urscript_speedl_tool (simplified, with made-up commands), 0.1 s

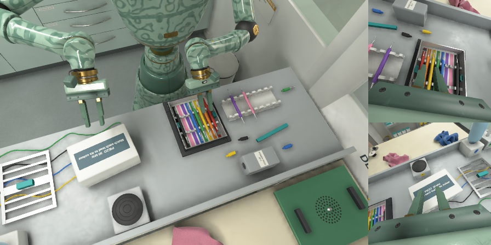R -225 682 320, 13 67 -73, -99 0 -17, 30. L 130 810 447, 23 73 -64, -94 0 -34, 19. Base. Camera 1760, 5 90 43, 100 -6 0

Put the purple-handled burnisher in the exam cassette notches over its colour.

right: speedl(in_tool([0.000, 0.000, 0.000, 0.00, 0.00, 0.00]), a=5)
right: rq_move(186)
left: speedl(in_tool([-0.005, -0.211, -0.009, 0.00, 0.00, 0.00]), a=5)
left: rq_move(210)
set_base([0.000, 0.000, 0.00])
